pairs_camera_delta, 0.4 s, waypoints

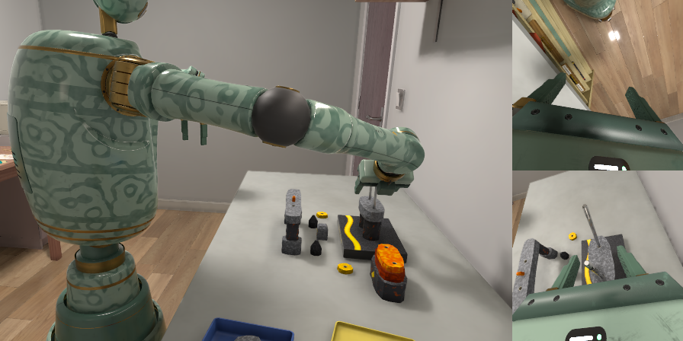R 294 48 899, 5 42 91, 100 4 -7, 69. L -224 -113 1301, -2 96 26, -67 -21 71, 110. Base. Camera 422, 2 -96 -26

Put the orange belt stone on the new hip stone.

R: position x=-9 y=+11 z=-69 rotation rx=-0.2 ry=+1.4 rz=+0.4 grip=-6 | L: position x=+0 y=+0 z=+0 | base forward=+0 left=+0 turn_left=+0.0
